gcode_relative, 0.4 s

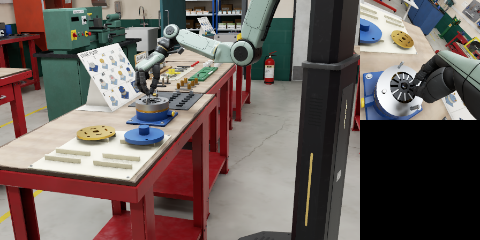R 578 155 113, 2 4 -100, 45 89 4, 0, tips 20 45 148, 31 64 150, 8 64 149, -13 51 67. Base. Camera -507 1352 490, 58 -76 -30, -80 -60 -2

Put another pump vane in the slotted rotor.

G91 G1 X-0.7 Y1.0 Z-9.7 A0.0 B0.0 C2.3 S0.6
